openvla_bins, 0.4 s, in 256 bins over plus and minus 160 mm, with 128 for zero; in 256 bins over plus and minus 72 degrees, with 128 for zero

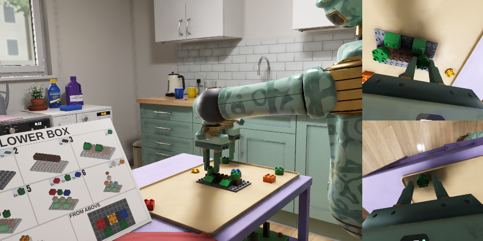R 181 144 1380, 1 99 16, 74 10 -66, 47. L 106 165 1170, 1 99 15, -75 -9 66, 30. Base. Camera 401, -3 -99 -16

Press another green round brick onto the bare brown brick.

128 134 129 128 128 128 17 128 127 128 128 128 127 111 128 128 128
